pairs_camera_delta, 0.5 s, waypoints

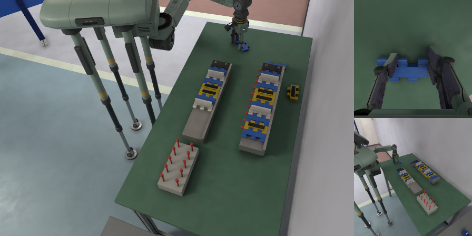R 339 -418 1508, 9 58 81, -34 -75 57, 53. Base. Camera 1035, -9 -58 -81

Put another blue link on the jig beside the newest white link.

position x=-45 y=+93 z=-155 rotation rx=-1.3 ry=-8.5 rz=-12.1 grip=-9 | base forward=+0 left=+0 turn_left=+0.0
